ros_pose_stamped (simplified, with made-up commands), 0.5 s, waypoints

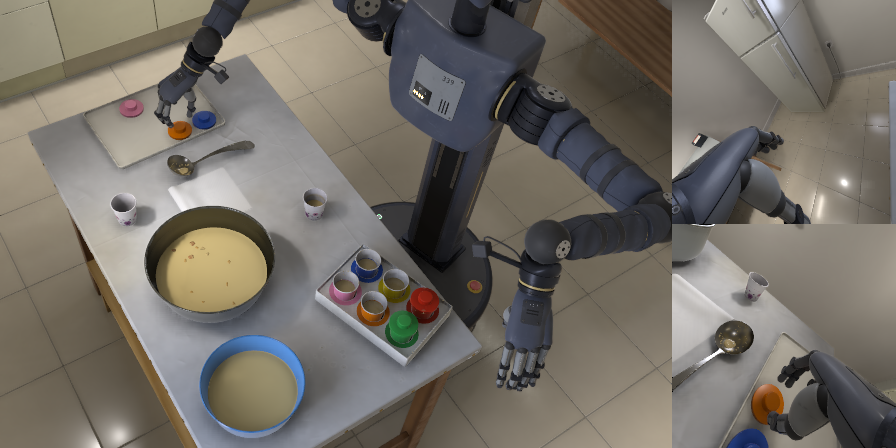R 400 -558 59, 0 0 -100, 97 -24 0, 42, tips 15 18 125, 23 75 126, 7 75 125, -10 40 66, -21 39 59. L 539 472 336, 0 0 -100, -85 -52 0, 96, tips 15 12 123, 21 -106 124, 4 -106 125, -13 -107 122, -28 -104 102. Base. Camera 1254 585 1522, -48 -34 -80, -66 75 8
right_pose: {position: {x: 0.4003, y: -0.5584, z: 0.0594}, orientation: {x: -0.788, y: -0.615, z: -0.002, w: 0.001}}
right_gripper: {position: 0.0418}
right_thumb: {thumb_x: 0.0147, thumb_y: 0.0181, thumb_z: 0.1248}
right_index: {index_x: 0.0233, index_y: 0.0752, index_z: 0.1256}
right_middle: {middle_x: 0.0065, middle_y: 0.0747, middle_z: 0.1251}
right_ring: {ring_x: -0.0097, ring_y: 0.0405, ring_z: 0.0663}
right_little: {little_x: -0.0211, little_y: 0.0390, little_z: 0.0594}
left_pose: {position: {x: 0.5390, y: 0.4719, z: 0.3361}, orientation: {x: -0.872, y: 0.490, z: 0.001, w: 0.000}}
left_gripper: {position: 0.0960}
left_thumb: {thumb_x: 0.0150, thumb_y: 0.0120, thumb_z: 0.1231}
left_index: {index_x: 0.0211, index_y: -0.1057, index_z: 0.1242}
left_middle: {middle_x: 0.0040, middle_y: -0.1062, middle_z: 0.1253}
left_ring: {ring_x: -0.0126, ring_y: -0.1069, ring_z: 0.1215}
left_little: {little_x: -0.0282, little_y: -0.1044, little_z: 0.1022}
base: {forward: 0.0000, left: 0.0000, turn_left: 0.000}

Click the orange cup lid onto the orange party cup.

right_pose: {position: {x: 0.4005, y: -0.5623, z: 0.0590}, orientation: {x: -0.788, y: -0.615, z: -0.001, w: -0.001}}
right_gripper: {position: 0.0415}
right_thumb: {thumb_x: 0.0148, thumb_y: 0.0177, thumb_z: 0.1248}
right_index: {index_x: 0.0233, index_y: 0.0751, index_z: 0.1256}
right_middle: {middle_x: 0.0066, middle_y: 0.0748, middle_z: 0.1251}
right_little: {little_x: -0.0214, little_y: 0.0394, little_z: 0.0590}
left_pose: {position: {x: 0.5391, y: 0.4723, z: 0.3359}, orientation: {x: -0.872, y: 0.490, z: 0.001, w: 0.000}}
